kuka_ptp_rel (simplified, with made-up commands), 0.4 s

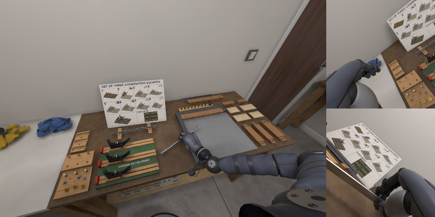R joints 30 62 -85 110 -69 -47 118, 489 -219 48, 70 12 -70, 64 33 70, 0, tips 15 40 123, 23 53 125, 6 53 125, -10 40 58, -21 40 52. L joints 102 97 -67 133 91 -86 37, 372 371 389, 0 0 -100, -100 0 0, 96, tips 15 12 123, 21 -106 124, 4 -106 125, -13 -107 122, -28 -104 102. Torso joints 802. Base. Camera 131 -20 658, 71 -18 -68, -24 -97 0

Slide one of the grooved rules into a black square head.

R: PTP_REL {A1 0.32, A2 0.76, A3 0.42, A4 1.34, A5 1.20, A6 0.33, A7 -1.05}
R: SET_ring({ring_x -0.5, ring_y 1.5, ring_z -1.1})
L: PTP_REL {A1 -0.03, A2 -0.06, A3 -0.03, A4 -0.05, A5 -0.05, A6 0.01, A7 0.01}
